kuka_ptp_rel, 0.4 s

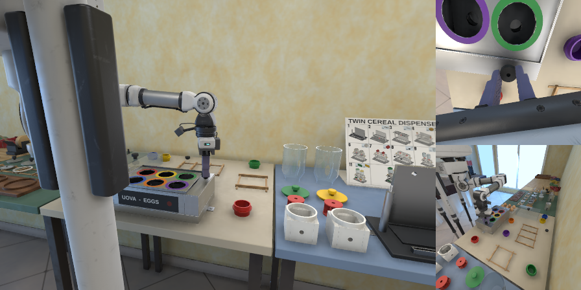R joints -41 95 91 128 87 86 162, 590 -144 114, 0 1 -100, 93 36 0, 24. Torso joints 647. Base. Camera -71 -345 370, 94 23 -23, 24 -97 1

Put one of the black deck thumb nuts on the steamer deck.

PTP_REL {A1 -0.21, A2 0.08, A3 0.02, A4 0.20, A5 0.03, A6 0.08, A7 1.94}
GRIP(35.2)
